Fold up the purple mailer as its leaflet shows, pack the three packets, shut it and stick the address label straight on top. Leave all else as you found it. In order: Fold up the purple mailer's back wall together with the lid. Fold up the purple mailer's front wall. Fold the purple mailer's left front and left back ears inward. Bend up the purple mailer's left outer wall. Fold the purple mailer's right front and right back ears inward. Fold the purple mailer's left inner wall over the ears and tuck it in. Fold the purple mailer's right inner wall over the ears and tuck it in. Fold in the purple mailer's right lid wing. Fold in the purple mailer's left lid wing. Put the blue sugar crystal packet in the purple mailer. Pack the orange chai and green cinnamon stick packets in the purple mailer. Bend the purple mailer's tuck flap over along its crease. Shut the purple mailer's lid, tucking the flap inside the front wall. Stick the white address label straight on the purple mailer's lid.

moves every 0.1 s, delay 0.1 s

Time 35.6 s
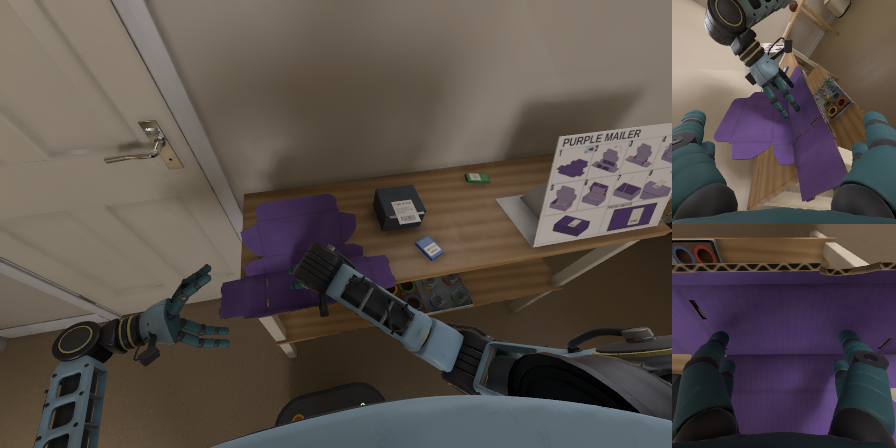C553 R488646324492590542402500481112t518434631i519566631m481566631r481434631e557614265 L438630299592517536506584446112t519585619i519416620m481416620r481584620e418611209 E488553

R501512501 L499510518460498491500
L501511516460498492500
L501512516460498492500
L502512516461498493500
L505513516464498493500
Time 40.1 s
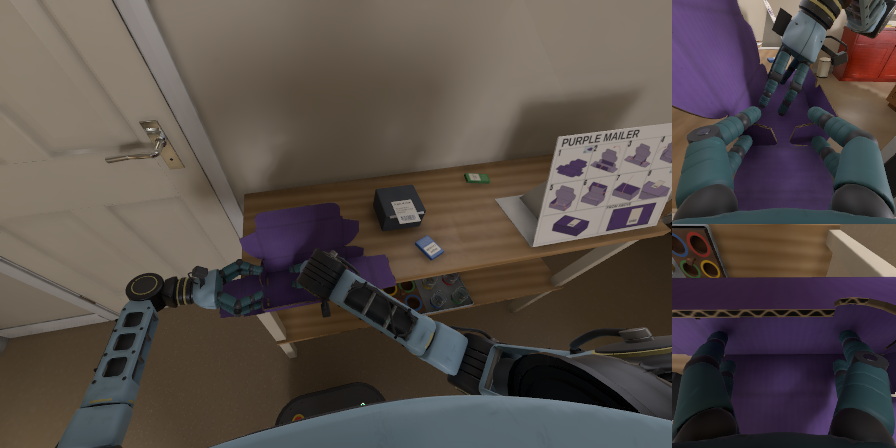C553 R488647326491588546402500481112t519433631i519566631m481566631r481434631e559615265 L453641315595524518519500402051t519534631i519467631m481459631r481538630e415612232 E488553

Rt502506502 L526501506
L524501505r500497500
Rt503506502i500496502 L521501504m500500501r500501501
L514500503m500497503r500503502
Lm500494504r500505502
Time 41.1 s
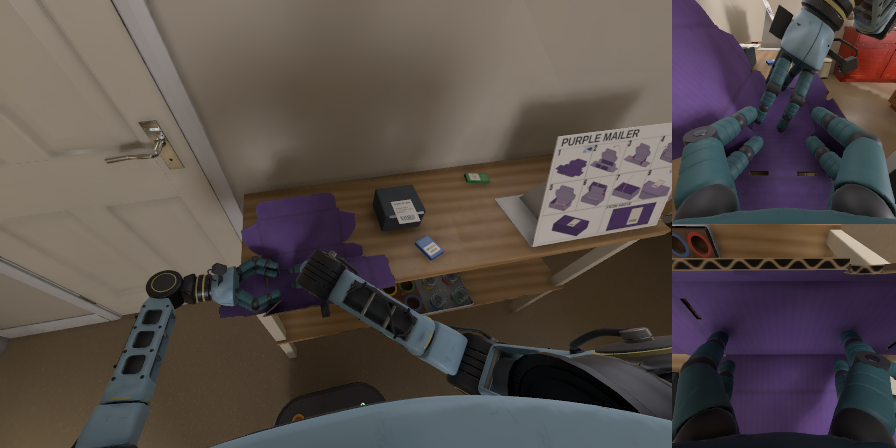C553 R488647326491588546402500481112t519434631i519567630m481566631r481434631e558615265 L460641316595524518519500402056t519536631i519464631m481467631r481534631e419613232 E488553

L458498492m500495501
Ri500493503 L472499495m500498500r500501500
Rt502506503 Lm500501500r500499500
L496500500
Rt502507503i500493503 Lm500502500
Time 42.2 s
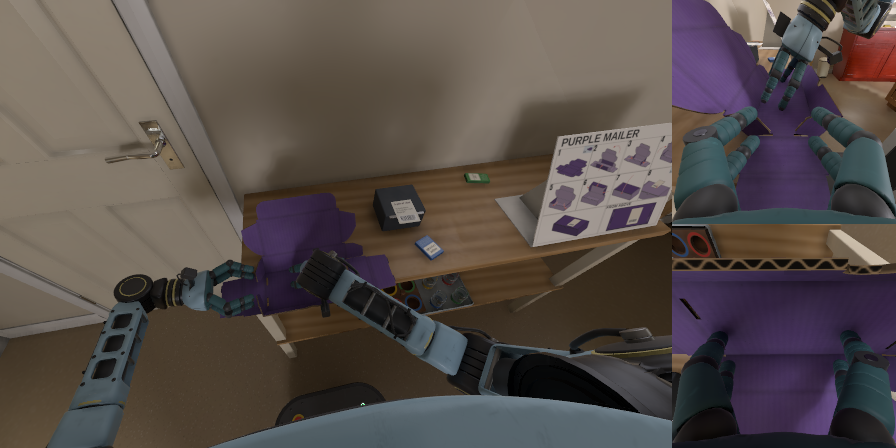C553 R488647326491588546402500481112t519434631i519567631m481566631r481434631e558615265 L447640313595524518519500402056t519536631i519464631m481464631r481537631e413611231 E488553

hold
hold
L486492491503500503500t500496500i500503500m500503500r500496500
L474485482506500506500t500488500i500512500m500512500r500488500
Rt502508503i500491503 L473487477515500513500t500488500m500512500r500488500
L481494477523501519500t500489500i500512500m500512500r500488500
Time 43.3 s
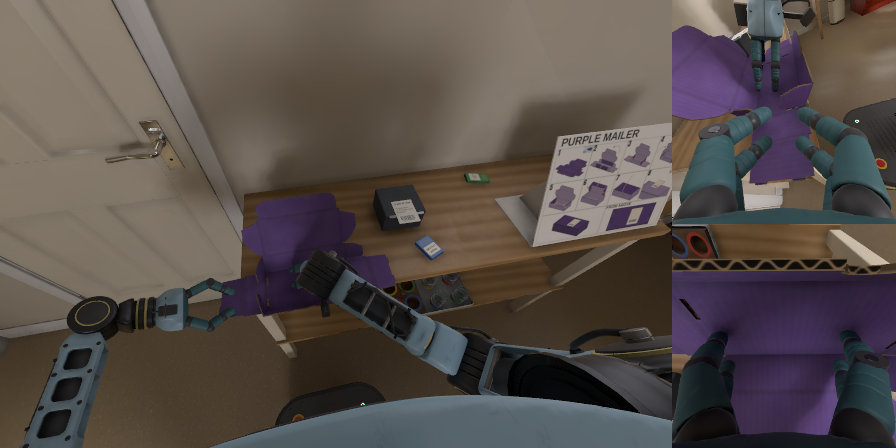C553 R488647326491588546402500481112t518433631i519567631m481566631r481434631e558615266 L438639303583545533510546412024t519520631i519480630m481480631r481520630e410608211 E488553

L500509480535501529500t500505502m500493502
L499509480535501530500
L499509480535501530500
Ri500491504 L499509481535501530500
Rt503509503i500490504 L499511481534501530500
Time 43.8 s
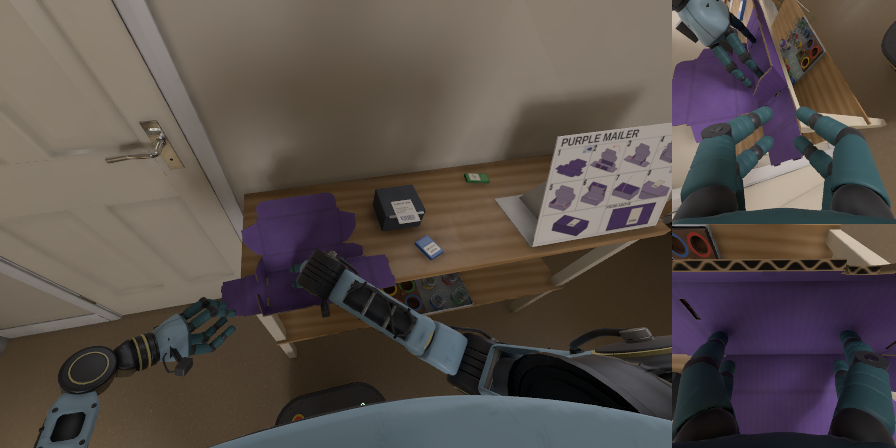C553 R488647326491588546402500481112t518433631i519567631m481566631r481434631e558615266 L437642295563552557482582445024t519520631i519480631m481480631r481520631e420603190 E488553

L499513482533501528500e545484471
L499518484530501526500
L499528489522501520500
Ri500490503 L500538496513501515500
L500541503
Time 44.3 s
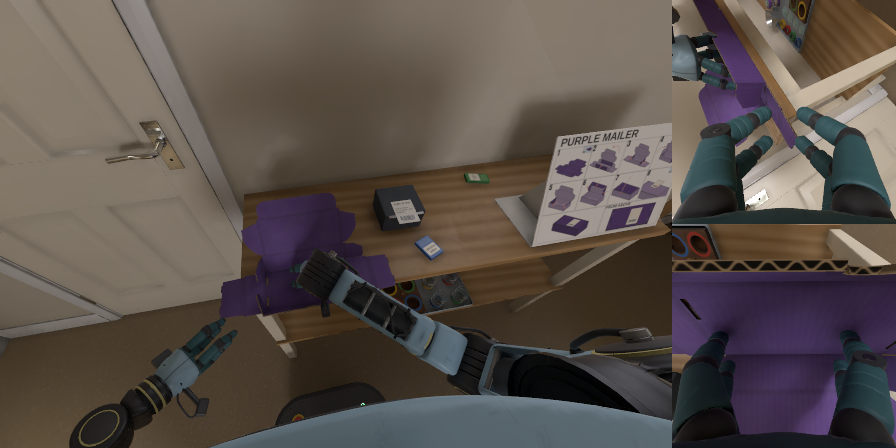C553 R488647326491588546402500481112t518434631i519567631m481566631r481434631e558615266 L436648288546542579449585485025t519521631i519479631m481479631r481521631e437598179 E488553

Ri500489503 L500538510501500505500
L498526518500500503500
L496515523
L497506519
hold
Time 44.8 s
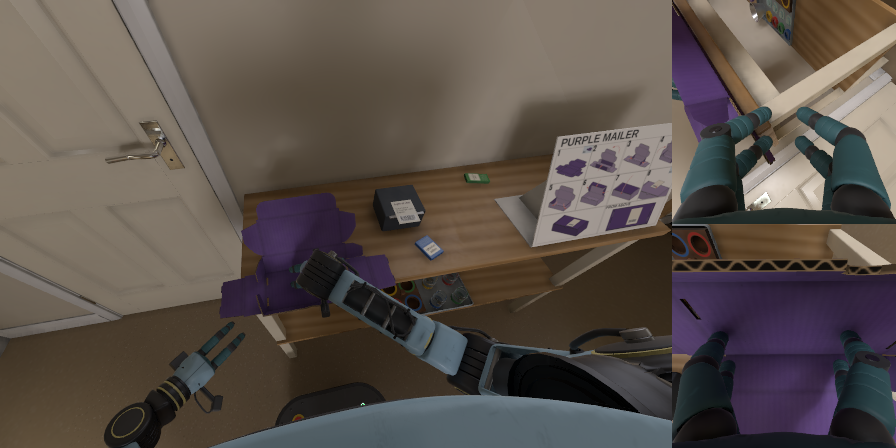C553 R488647326491588546402500481112t518434631i519567631m481566631r481434631e558615266 L435661292543541581443581489025t519521631i519479631m481479631r481521631e439604186 E488553

hold
Ri500488504 L500500502
Rt503509502
hold
L500495501
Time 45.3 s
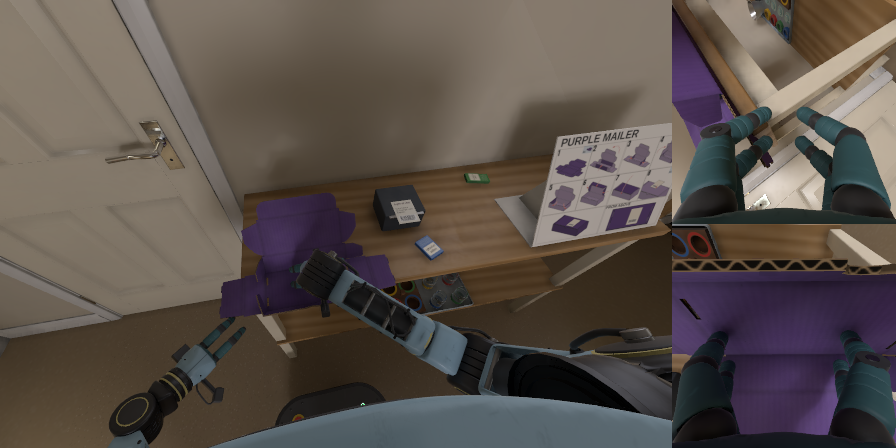C553 R488647326491588546402500481112t519434631i519567631m481566631r481434631e558615266 L435662295543541581442581489025t519521631i519479631m481479631r481521631e438605188 E488553

L500486501
L501477501
Rt502509504i500487505 L503472501
L506471503
L508472507
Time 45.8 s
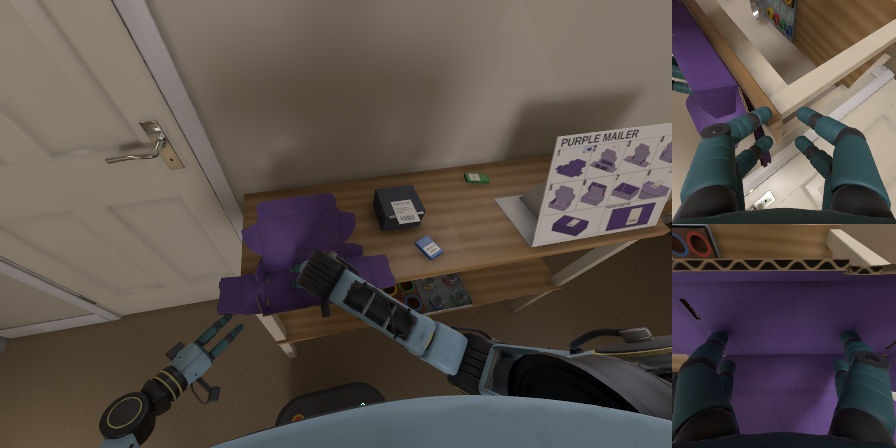C553 R488647326491588546402500481112t519434631i519567631m481566631r481434631e558615266 L435655295542542580442581489025t519521631i519479631m481480631r481521631e437603185 E488553

Rt503510503 L507475513499501499500
Ri500487504 L505479519499502499500m500498501
L501481524497504498500m500497501
L498482527495508496500
L495483527493511495500
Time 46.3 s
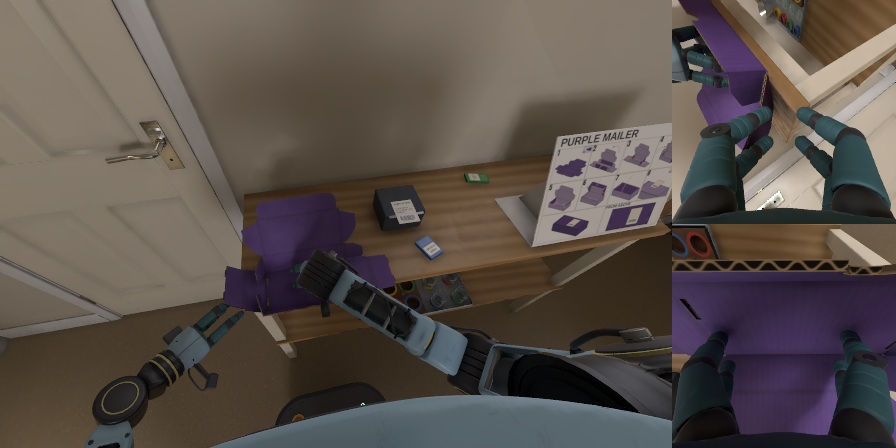C553 R488647326491588546402500481112t519434631i519567631m481566631r481434631e558615266 L437645300545542578443581489025t519521631i519479631m481480631r481521631e434603185 E488553

Ri500486504 L495484526492513494500
L499486523491515495500i500498500m500500499
L507487520490517495500i500497500m500501500
Rt502510504 L514489516488518496500
L519491514487519497500e473506542
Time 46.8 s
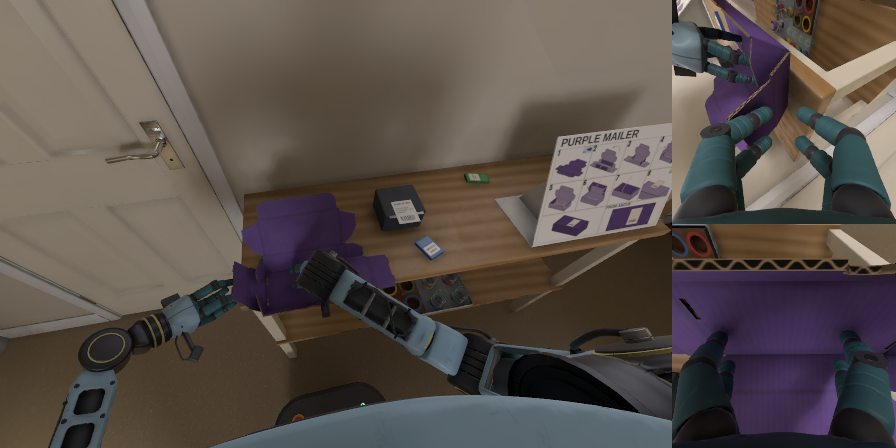C553 R488647326491588546402500481112t519434631i519566631m481566631r481434631e559615265 L438639309563547562447584490024t519521631i519480631m481479631r481521631e419608199 E488553

L522493513488518499500i500497501
L525495513489516500500
L528497512491512501500i500496501
Rt503511504 L530499510494508501500
L526500508
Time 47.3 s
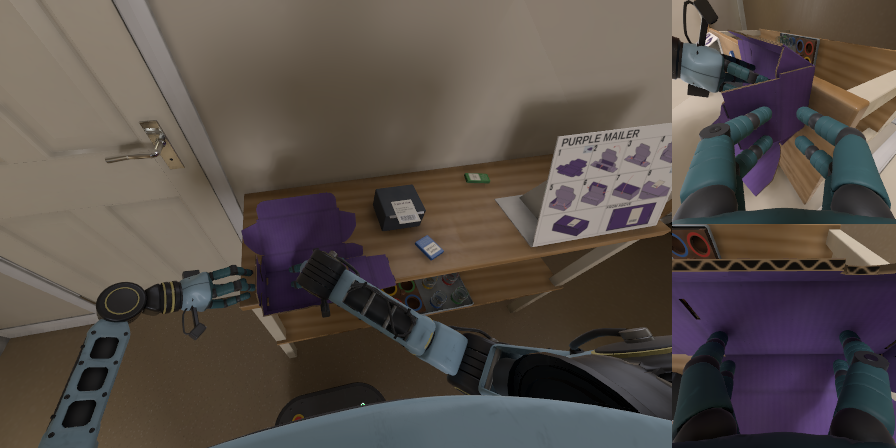C553 R488647326491588546402500481112t519433631i519566631m481566631r481434631e559615265 L448636313575554538446583489025t519521631i519480631m481479631r481521631e411609215 E488553

hold
Rt502511503 L500499501500500501500
Ri500486504 L479496496500500502500i500495502
Rt502512503 L462495492499500504500
L452495490499500504500
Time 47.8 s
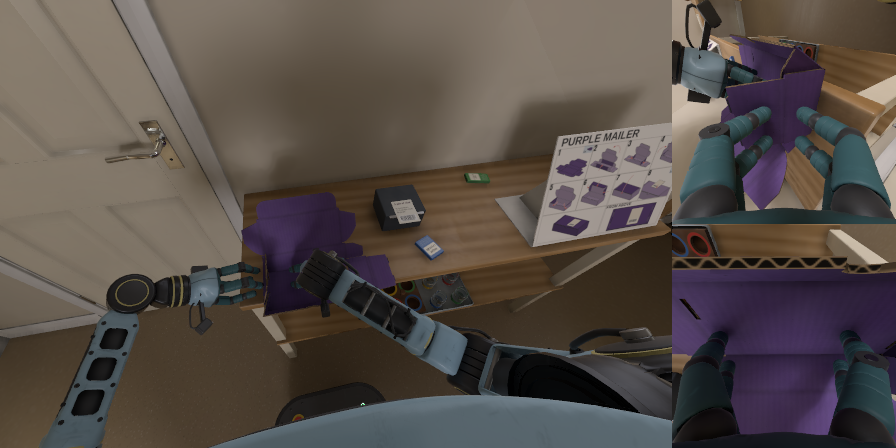C553 R488647326491588546402500481112t519434631i519567631m481566631r481434631e558615265 L449636313575556536444582489026t519521631i519478631m481479631r481521631e410610218 E488553

L449496490499500505500
L448496490499500506500i500499500
L457496492498500507500i500502500
L473498496i500503499
Ri500485505
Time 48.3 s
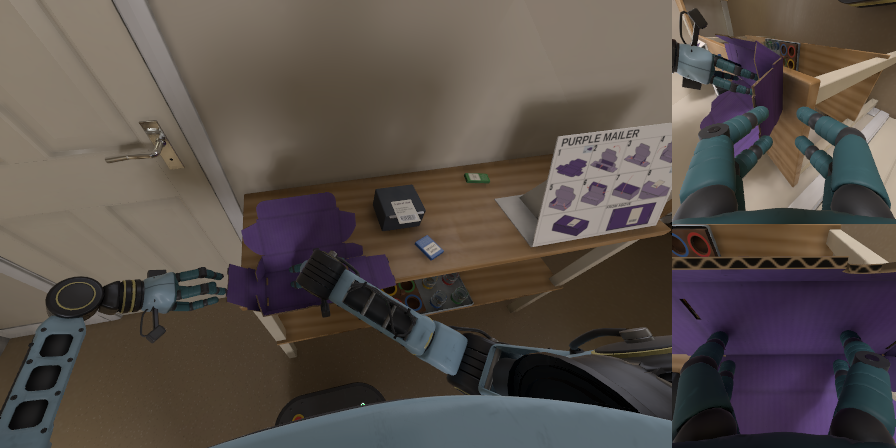C553 R488647326491588546402500481112t519434631i519567631m481566631r481434631e558615266 L429634309570562535438577488028t519521631i519477632m481479631r481521631e402604215 E488553

L497500501500500501500
hold
hold
R503492498t503505501i500491502m500506496r500494496 Lt500506500i500495500m500495500r500506500
R506474496499501501500t503490493i500506495m500518488r500482488 L502498501499500502500t500518500i500483500m500483500r500517500
R510461494497504504500t502483490i500513492m500519488r500481488 L507485502498499514500t500528500i500472500m500471500r500528500e493495502
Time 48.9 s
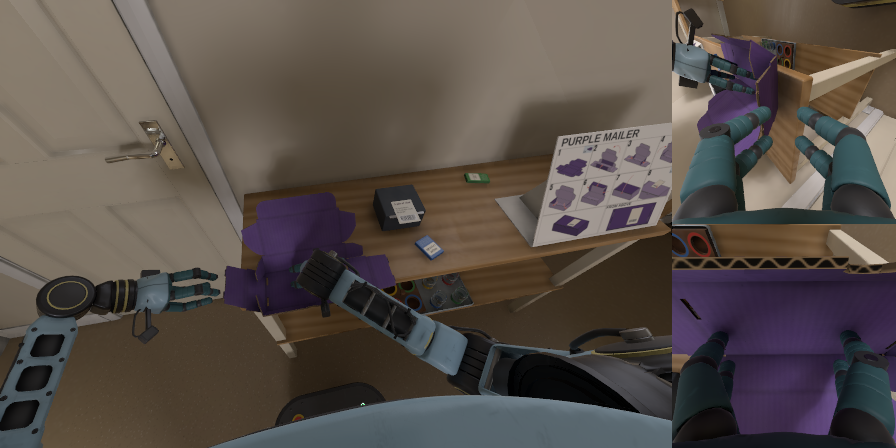C553 R488647326491589546402500481112t519435631i519566631m481567631r481433631e559615265 L427634309570563535437577488028t519522631i519478631m481479631r481522631e401603215 E488553

R515457492494508509500t499480489i500521489m500514491 L515471502497499527500t500535500i500464500m500463500r500536500e484489510
R521466490488515516500t498488493i500516491 L529466504498498537500t500526500i500472500m500472500r500528500e482489522
R526476490483520522500t498494496i500510494 L542471507499497539500i500479499m500479499r500521499e487494538
R529484491480524526500 L555481511501496538500t500508499e502503553
R530487491479526528500 L563490514503495536500e520512565
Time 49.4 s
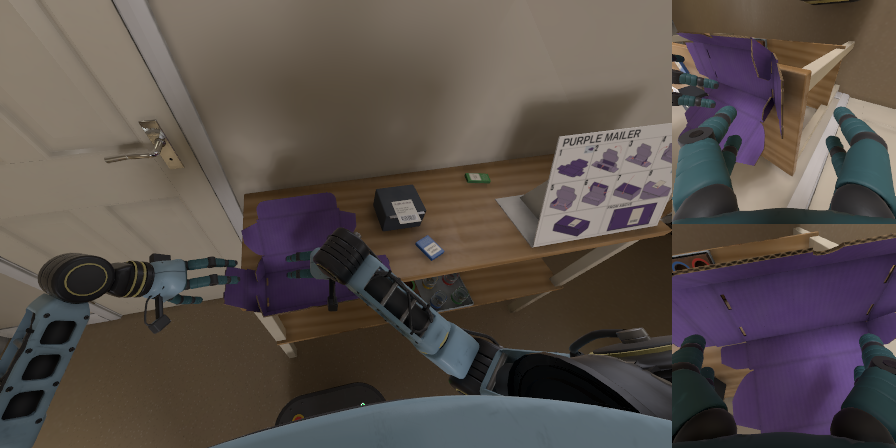C553 R494633322483591537401484496112t519416620i519583621m481585620r481415619e560615262 L434626310543584533415550484106t519561632i519440632m481440632r481560632e396601220 E488553

R531488490479526528500 L568497516506496532500m500498499e536516568
R531488489478526528500 L570502516508497528500e547516564
R531490490478525528500 L570507516509498522500
R530492493476524527500 L567513516509499517500
R528498499473521526500e488499488 L555523514509500511500
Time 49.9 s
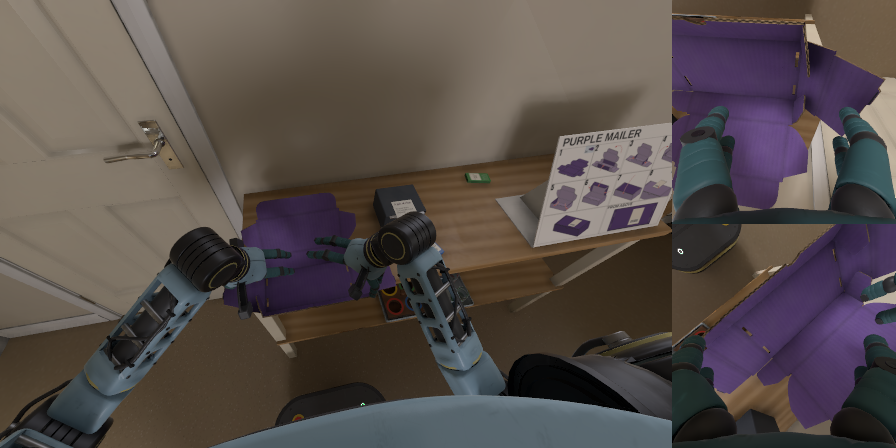C553 R505627318456588520422452539112t519416620i519585620m481585619r481415619e559617247 L460625316501592540402509481112t519566631i519434631m481434631r481566631e409606246 E488553

R525504505470517525500e501500507 L541533512508500507500
R523509511467513524500e517499521 L524542509506501504500
R522511514466511524500e529498528 L512546506504501502500
R522512516465510524500e535496529 L504543504
R522513516464510524500e537494527 L501536502
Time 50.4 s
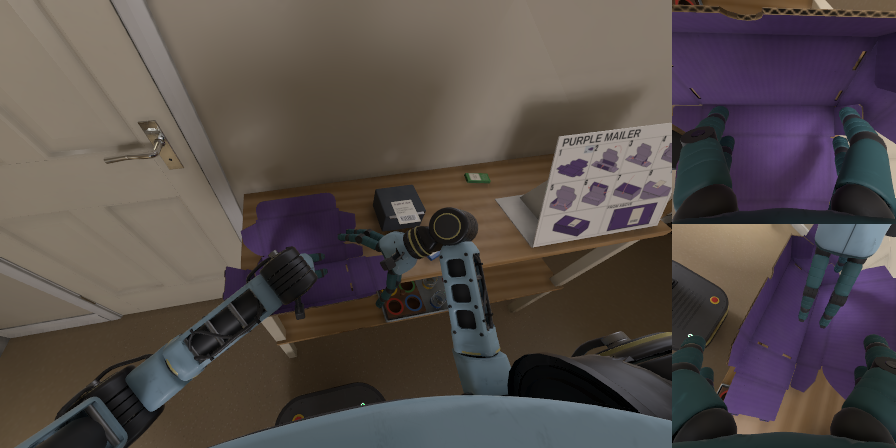C553 R515629319430571499453455576112t519416620i519585620m481585619r481415619e560616248 L476637322490586549402499480112t519566631i519434631m481434631r481566631e421609252 E488553

R522513515464510525500e536491526 L500529500
R522513515465510524500e533489524 L499522500
R517515513469509522500e524490521 L499514500
R509518511473508518500e510495518 L498511499500500500500
R494521506482505513500
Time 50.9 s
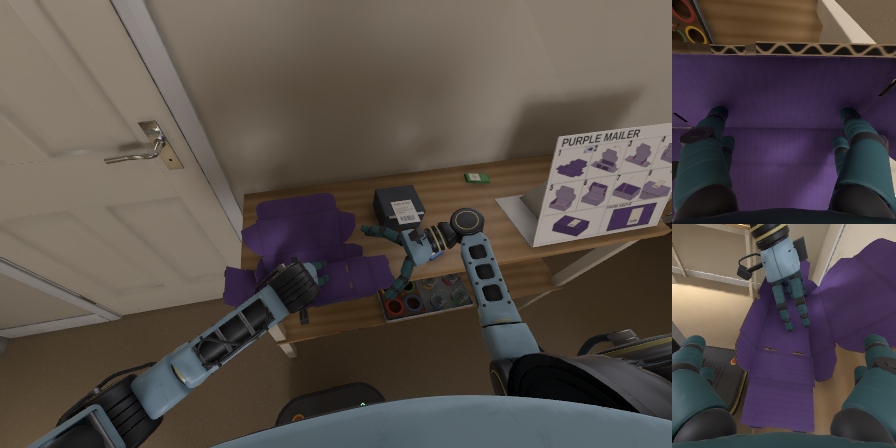C553 R523634326409538482476487596112t519416620i519585620m481585619r481415619e574613259 L476647323490586551402500481112t518566631i519434631m481434631r481566631e421610250 E488553

R482523501490503507500
R481517498
R488510498 Lt502499501
hold
hold
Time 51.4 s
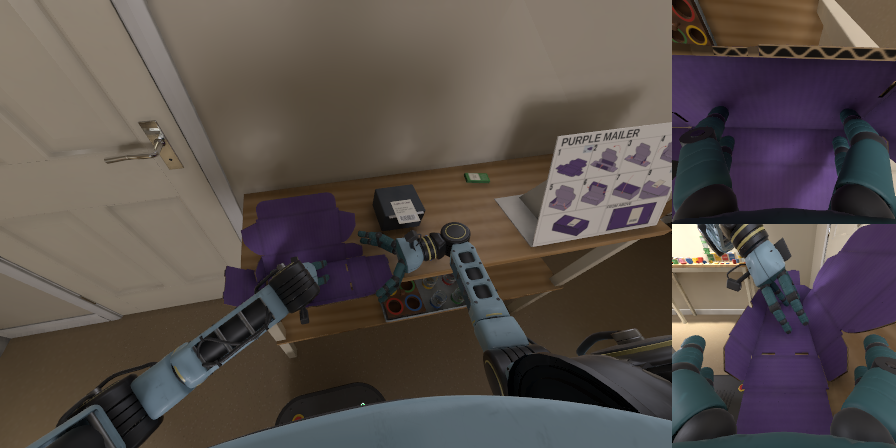C553 R519641327405524481481500598112t519416620i519585620m481585619r481415619e572613262 L476647324490586551402501480112t517567631i519434631m481434631r481566631e421610250 E488553

Lt503499501
hold
Lt503498500
Lt503498500
R498500502
Lt503498501
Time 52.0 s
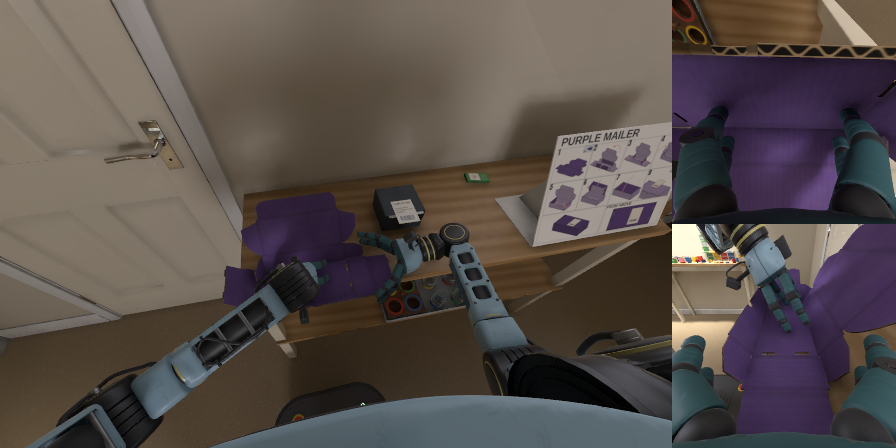C553 R519641327405524482481500598112t519416620i519585620m481585619r481415619e572613262 L476647324490586551402500480112t518567631i519434631m481434631r481566631e421610250 E488553

Lt504498501
hold
hold
R498500500t500506504i500494504m500494504r500506504
R497500500t500512508i500488508m500488508r500512508
R496500499t500512508 Lt503497501i500501500
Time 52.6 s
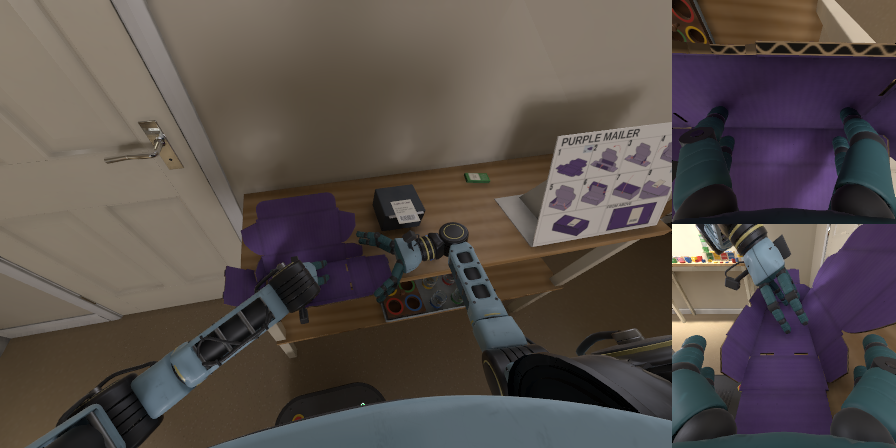C553 R518641327405524482481500598112t519419622i519583621m481583621r481417621e571613262 L476647324490586551402500481112t518567631i519434631m481434631r481566631e421610250 E488553

R495500499t500513508i500490506m500490506r500509505
R495500499t500513505i500486506m500499500r500501501
R495500499t500513503i500487504r500500499
R495500499t500511501i500488503r500499499
R495500499t500511500i500487501
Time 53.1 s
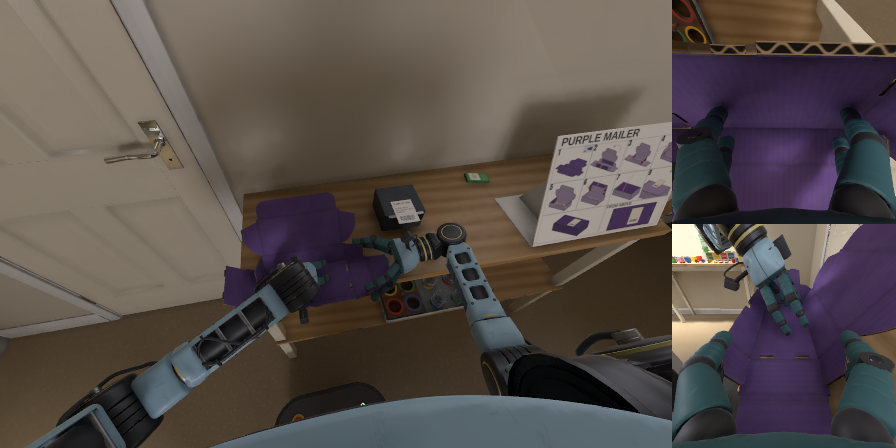C553 R517641327405524482481500598109t519440631i519564630m481576625r481424625e571614262 L476647324490586551402500481112t518567631i519434630m481434631r481566631e421610250 E488553

R495500499t500511500i500487501
R495500499500501500500t500511499i500488500 Li500502501
R494500499t500511500i500488500
R494500499t500511500i500489500m500499500
R495500499t500505500i500489500m500499500 Li500502502
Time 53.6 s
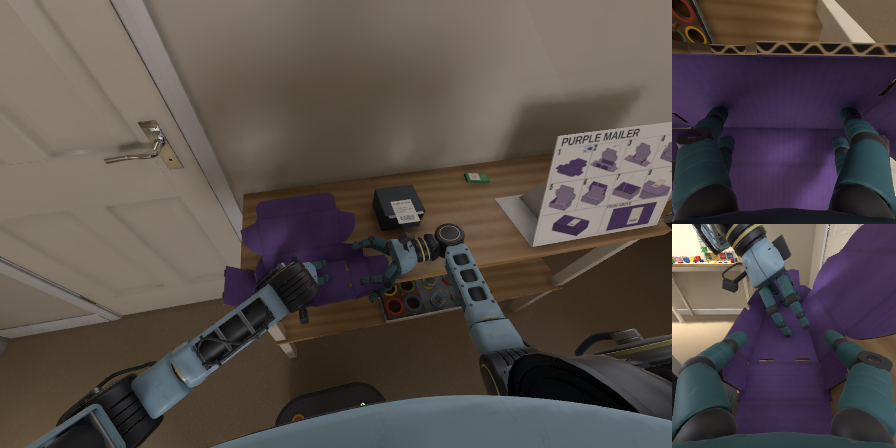C553 R515641326405524482482500598075t519456631i519547631m481578624r481423624e570614261 L476647324490586551402500481112t518567631i519434630m481434631r481566631e421610250 E488553

Rt500505500i500496500m500499500 Lt504496502
Rt500504500i500496500m500501500
Rt500501500i500499500
Rt500505499i500490499m500492504r500510504
Rt500513498i500477496m500478509r500523509 Lt503496501
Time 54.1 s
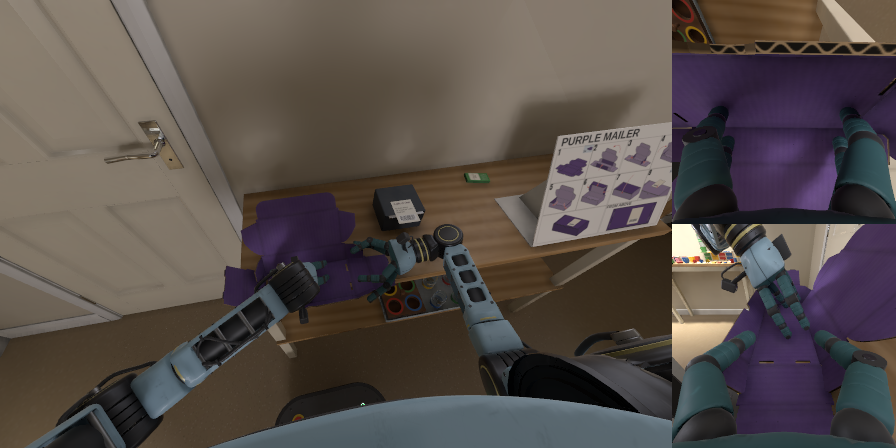C553 R514641326405524482482500598061t519463631i519540631m481580623r481423624e570614261 L476647324490586551402500481112t519566631i519434631m481434631r481566631e421610250 E488553

Rt500522495i500465491m500464511r500537510
Rt500519495i500470490m500465508r500536507
Rt500524492i500470487m500459505r500543502
Rt500482504i500525506m500491501r500510499 Li500503500
Rm500485496r500511496
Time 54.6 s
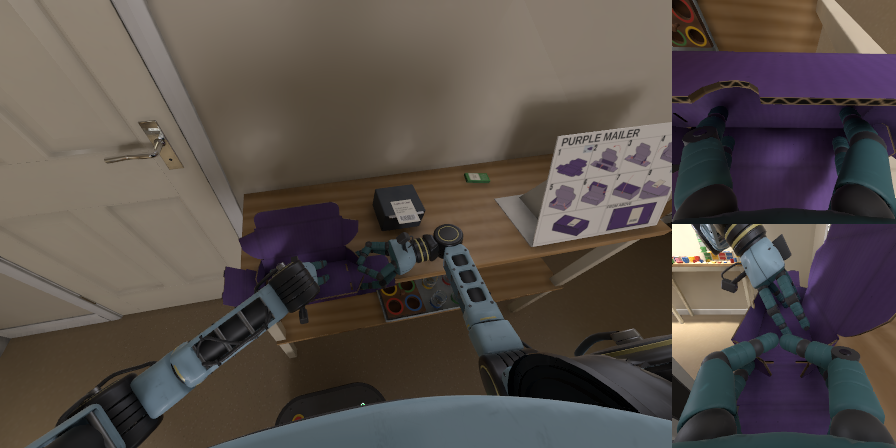C553 R514641326405524482482500598000t519490625i519502621m481542634r481463634e570614261 L476647324490586551402500481112t519566631i519433631m481434631r481566631e421610250 E488553

R493500499m500491494r500502495
R486500497r500504496
R480500496m500492496r500503497 L498511499
R477500495i500503500m500495498 Li500503502
R475500495m500497499 Lt503495502
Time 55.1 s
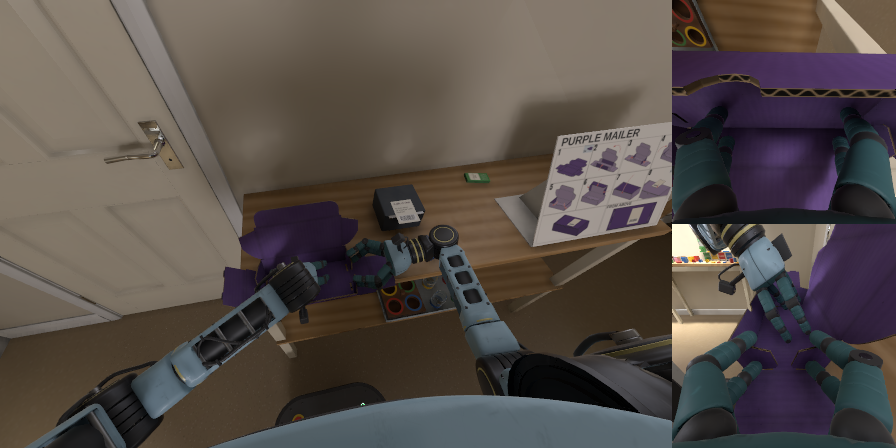C553 R511641325405524482482500598055t519464631i519535631m481532629r481467629e569614260 L476647324490586551402500481112t519567631i519434630m481434631r481566631e421610250 E488553

R475500496m500500501r500500501
R476501496m500502501r500499501
R477501496m500503502r500498502
R482501497m500504502r500497502
R489500498m500504502r500497502 Li500504502
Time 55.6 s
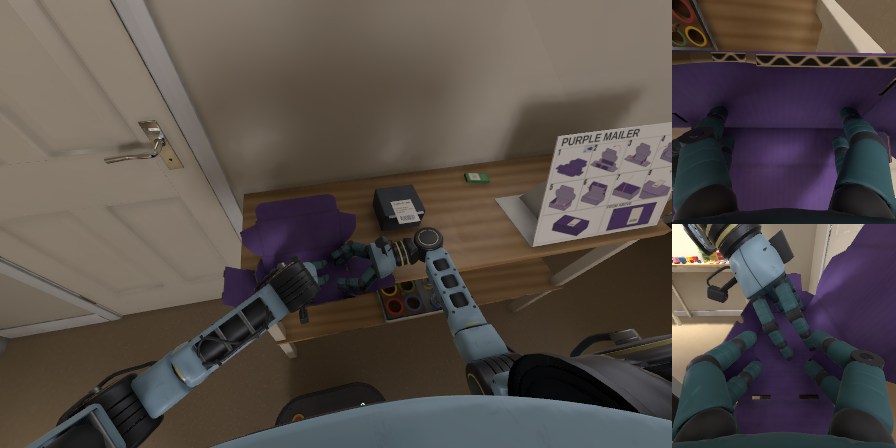C553 R501641323405524482482500598056t519464631i519536631m481531629r481467630e565615259 L476647324490586551402500481112t519566631i519433631m481434631r481566631e421610250 E488553

Rm500504502r500497502
R500500500m500504502r500497501 Lt502495502
R512500503
R528499506m500503501
R541498509
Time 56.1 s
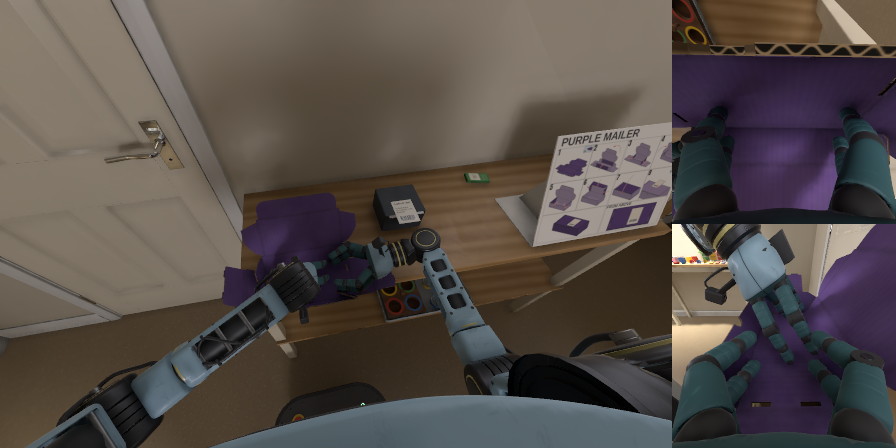C553 R502641323405524482482500598056t519464631i519536631m481536632r481464631e564615259 L476647324490586551402500481112t518566631i519433631m481434631r481566631e421610250 E488553

R546498510m500502500
R536498508 Li500505501
Rm500499499r500501500
hold
hold
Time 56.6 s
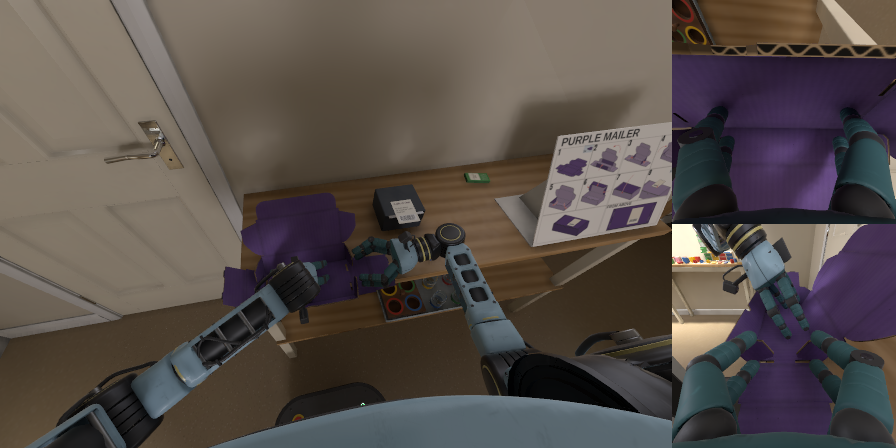C553 R516640326405524482482500598056t519464631i519536631m481537632r481463631e570614261 L476647324490586551402500481112t518567631i519434631m481434631r481566631e421610250 E488553

Lt503494501
Li500505502
hold
R500502501t500489500i500511500m500511500r500489500 Lt503494502
R501504502500500498500t500478500i500523500m500523500r500477500 Li500506503
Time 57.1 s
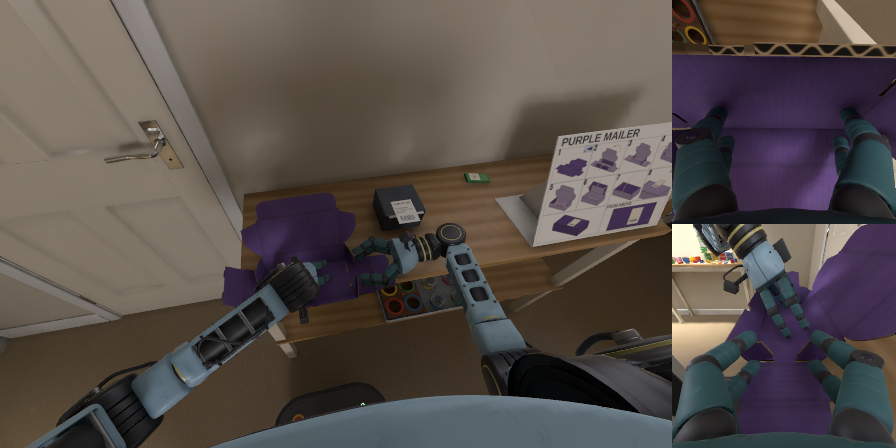C553 R516640326405524482482500598056t519464631i519536631m481536631r481464631e571614261 L476647324490586551402500481112t518566630i519433630m481434631r481566631e421610250 E488553

R502505502t500468497i500533497m500533497r500467497 Lt503494503
R503506503500499497500t500465490i500538489m500538489r500462489
R503507503500499496500t500464483i500538483m500537483r500463483
R503507504501499496500i500529483m500529483r500471483
R503507504501500496500t500484489
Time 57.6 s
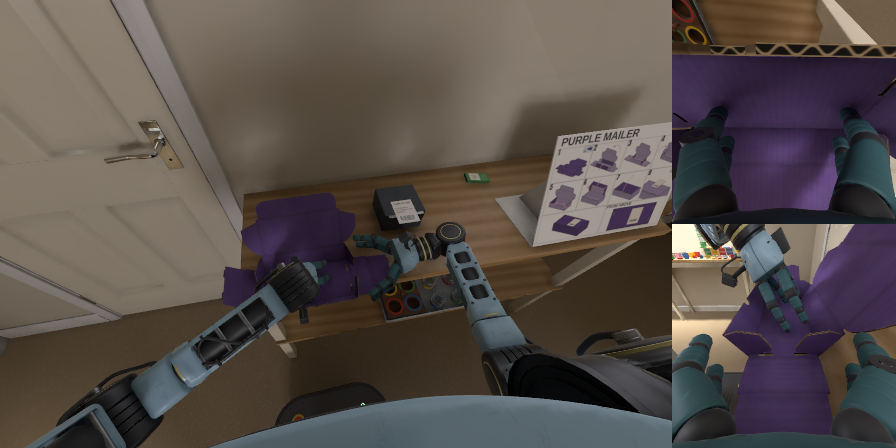C553 R517642327406528482481500598112t519416620i519583622m481582621r481418622e571613262 L476647324490586551402500481112t518566631i519433631m481434631r481566631e421610250 E488553

R503506503501500497500m500508494 Li500506503
R500506502500500497500
R494505501
R486504499500500500500 Lt503493503i500507502
R477503497499500503500
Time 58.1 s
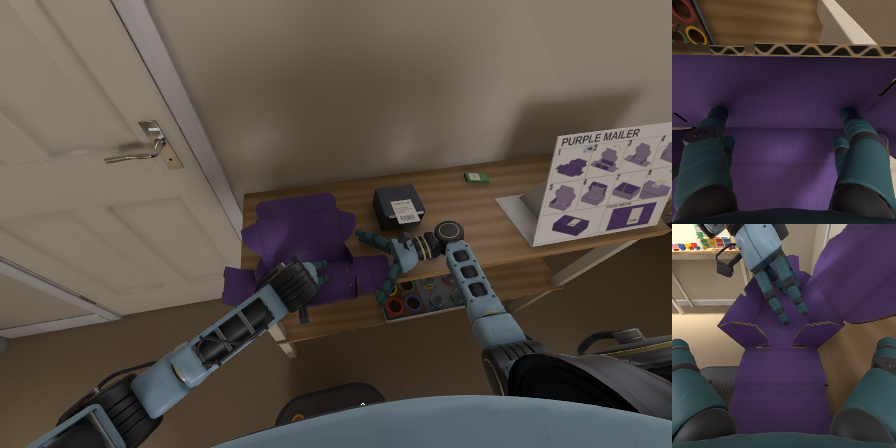C553 R517645328407531482481500598112t519405612i519594613m481594613r481405613e572613263 L476647324490586551402500481112t518566631i519433632m481434631r481566631e421610250 E488553

R471502495499500505500
R468502494499500506500
R471501494499500505500 Lt503493502
hold
R490500498
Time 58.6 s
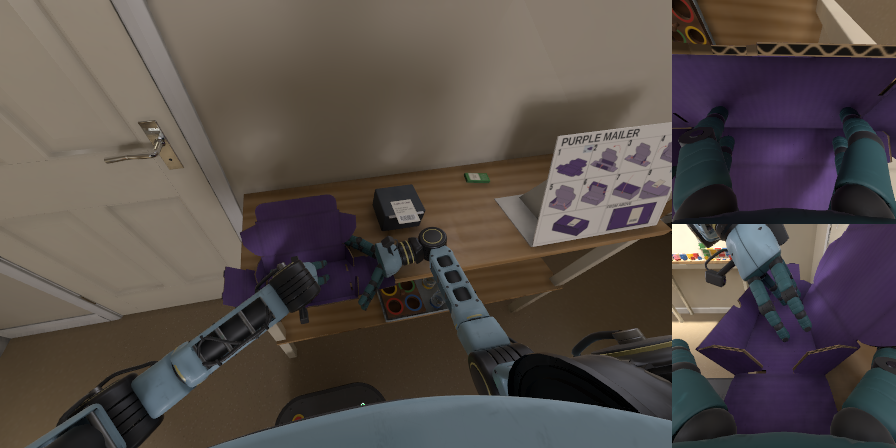C553 R506645326405525481481500598112t519405612i519594613m481595613r481405613e566614263 L476647324490586551402500481112t518567631i519434631m481434631r481566631e421610250 E488553

hold
Lt503492502
hold
Rt500502502i500499501m500499501r500502501 Lm500502500r500499500
Rt500514509i500487509m500486509r500514509 Lt501485501i500514501m500513500r500488500
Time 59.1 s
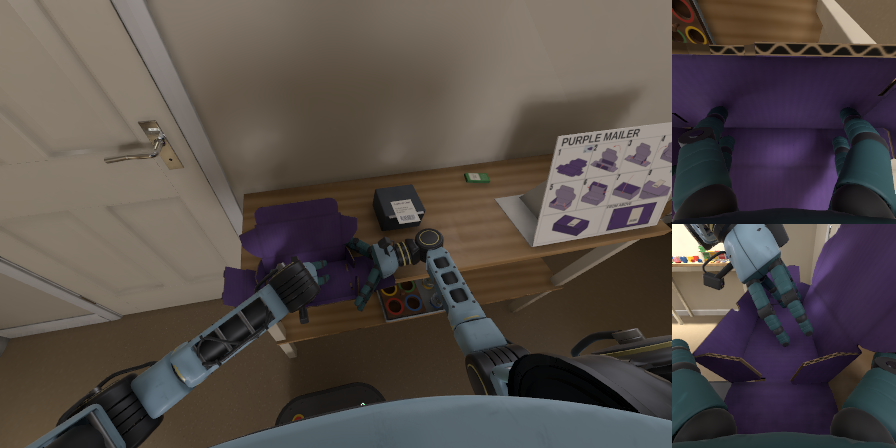C553 R505645326405524481481501598112t519405612i519594613m481595613r481405613e565615262 L476647324490586551402500481112t519566631i519433631m481434631r481566631e421610250 E488553

R500500500 Lt500486501i500512501
R501500499t500512508i500487509m500488508r500512508 Lt500485501i500512501m500512500r500489499
Rt499513508i500488507m500488507r500512507 Lt501483502i500517502m500511499r500490499
R501501499t499512508i500489507m500489507r500511507 Lt501482503i500519503m500512500r500489500
Ri500498501m500488507r500507504 Lt501481503i500520503m500512500r500488500
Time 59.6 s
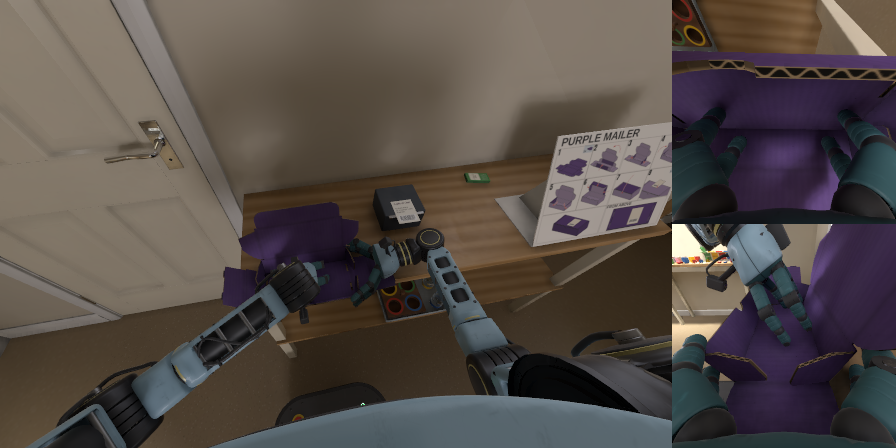C553 R505645325405524481481501598112t520418622i519581622m481578624r481422624e566615262 L476647324490586551402500480112t517563628i519433628m481450631r481551631e421610250 E488553

R500502499i500505496m500495503r500505503 Lt501481503i500521504m500513500r500488500
R500502500t499509505m500496503r500504503 Lt502482503i500521504m500512500r500489500
R500502500r500504503 Lt502482502i500521503m500512500r500488500
R501502500t498509505 Lm500512500r500488500
Rt498508504i500493504m500492503r500507503 Lt502483502i500520503m500512500r500488500
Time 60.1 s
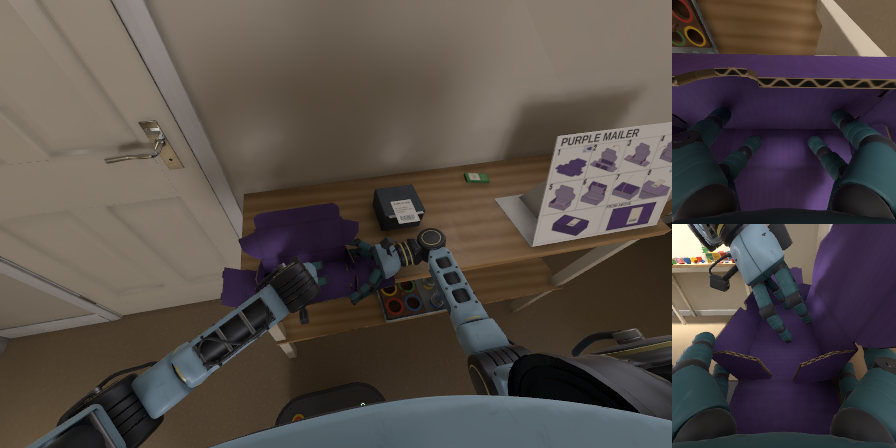C553 R506645325405524480480501598112t520423625i519583620m481570629r481429629e566615262 L476647324490586551402500481101t517556629i519439628m481468631r481534631e421610250 E488553

R501502500t498517507i500480510m500477506r500522506 Lt502483502i500520503m500505500r500489500
Rt499526508i500466513m500462506r500537506 L498498499t502483502i500520503m500505500r500494500
Rt499527507i500466510m500461505r500538505 L499479496499500499500m500504500r500495500
R499504501502502499500t498517504i500481505m500469504r500529504 L496460494498500499500t501485501i500518502
R499504499t498500500i500498500m500483503r500515503 L492445493497500498500t500488500i500514501
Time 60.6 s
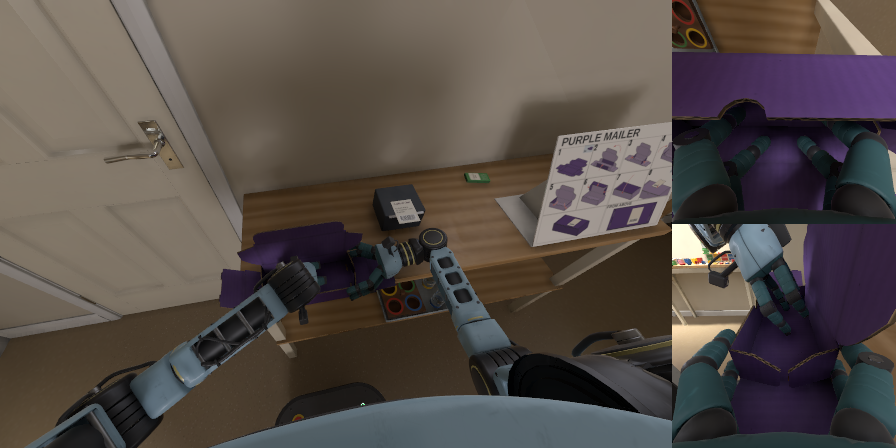C553 R507644324405524480480502598101t520442632i519558631m481560632r481441633e567614261 L476644322490586550402500481069t519540631i519455631m481477631r481522631e421609250 E488553

Rt498495499i500506498m500491502r500508502 L479447489495500496500t500488500i500513500
Rt499493498i500511496m500496501r500503501 L464458486493501494500t500488500i500512500
Rt499492498i500513496m500499501r499500500 L449470484492501491500t500489500i500512500
Rt500493498i500512496m500502500r500498500 L441479482492501488500t500495500i500511500
R499501499500500500500i500510496m500503499r500497499 L439487483493501485500t500496500i500505500
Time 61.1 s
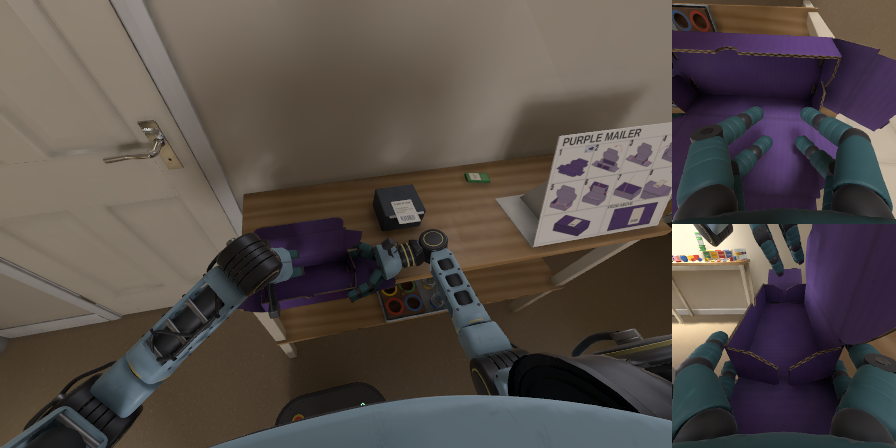C553 R507645324405525482481501598112t519433630i519569628m481562632r481437632e567615260 L464626317498590543402506482035t518523631i519473631m481479631r481521631e414607249 E488553

Rt500498499i500507496m500503499r500496498 L442493484494502482500i500505500
Rt500504501i500499500m500496501r500502500 L445497486495502479500t500492498i500510497m500512496r500488496
R500500499t500506502i500494502m500492502r500507502 L447499487497502477500t500499500i500502500m500500499r500500499e468482447
Rt500509503i500489505m500487504r500512504 L449499488497502476500t500501500m500498500r500502500
Rt500510503i500486505m500484504r500515504 L449500488498502476500
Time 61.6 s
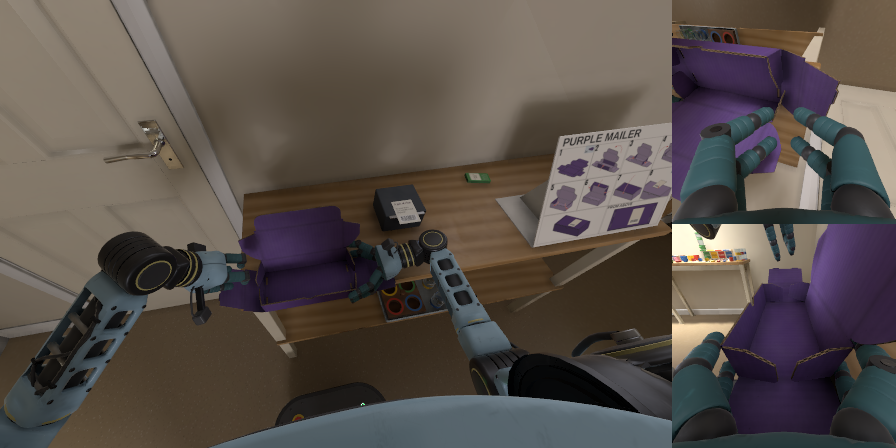C553 R507645324405525482481501598112t519432629i519574625m481564631r481437631e567615260 L442624312525590535407532483021t518518630i519481630m481483630r481517630e397601231 E488553

Rt500504502i500495503m500491503r500508503 L459500491499502481500r500503501
Rt500498500i500503499m500496502r500502501
Rt500494498i500510496m500499500r500499499 L490499498
Rt500494498m500501500r500497499
Rm500502499r500496498
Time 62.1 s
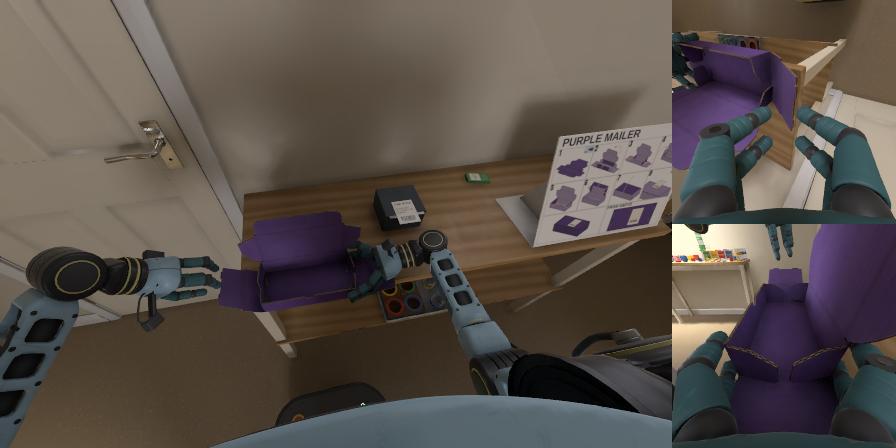C553 R507645324405525482481501598112t519433630i519573626m481563632r481437631e567615260 L430624309543584533415550484025t518521631i519479631m481479631r481521631e392597219 E488553

Rt500498499i500504497m500503499r500496498
Rt500503501i500498501m500496501r500503501
Rt500507502i500493503m500491503r500509503
R501500498t500510503i500488505m500485504r500514504 L501500498
R502500498t500511504i500487506m500484504r500515504 L501499497
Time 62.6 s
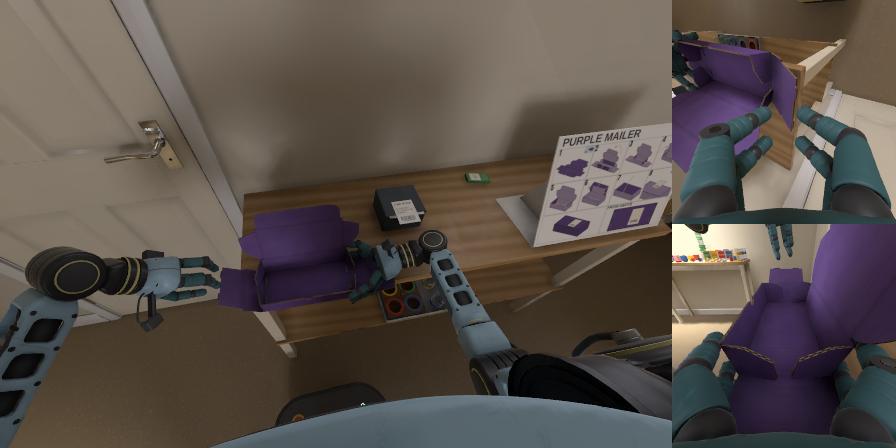C553 R507645324405525482481501598112t519432629i519575625m481564631r481437631e567615260 L430624309543584533415550484025t518521631i519479631m481479631r481521631e392597219 E488553

Rt500504502i500496502m500490503r500507502
Rt500498499i500504498m500496501r500502500
Rt500494498i500510495m500499500r500498499
Rt500494498i500507497m500501500r500496499
Rt500495498i500506497m500502499r500496498
